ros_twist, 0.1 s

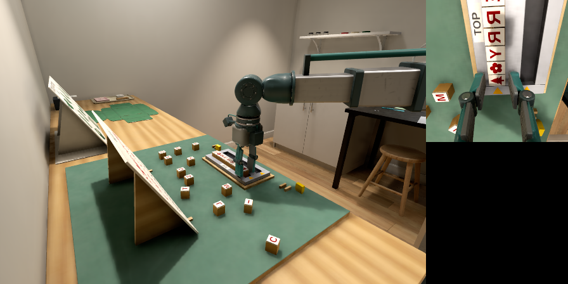R 505 -474 50, 0 0 -100, -100 0 0, 32. Base. Camera 899 -44 370, -51 -77 -38, -83 55 -1

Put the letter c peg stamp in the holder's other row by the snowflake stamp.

twist: {linear: {x: 0.000, y: 0.000, z: 0.089}, angular: {x: 0.00, y: 0.00, z: 0.00}}
gripper: {position: 0.032}
cmd_vel: {linear: {x: 0.000, y: 0.000}, angular: {z: 0.00}}
